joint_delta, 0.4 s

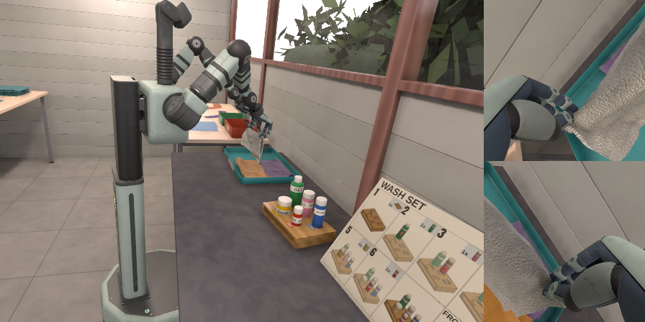R joints 142 4 43 112 43 1 13, 509 -55 201, 0 0 -100, 100 -4 0, 0, tips 15 28 104, 18 42 105, 3 41 104, -11 38 102. L joints 147 8 16 112 10 0 -12, 536 139 190, -1 0 -100, -98 21 1, 0, tips 13 -47 99, 20 -54 107, 1 -49 105, -10 -43 102. Torso joints 716. Base. Camera -236 -1261 578, 44 83 -34, 89 -44 8

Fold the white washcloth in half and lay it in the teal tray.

R384591665478686555432499t505542474i496474484m502489493r500500500 L500500500500500499500500t505476482i496530486m503511494r500500500 B500500500
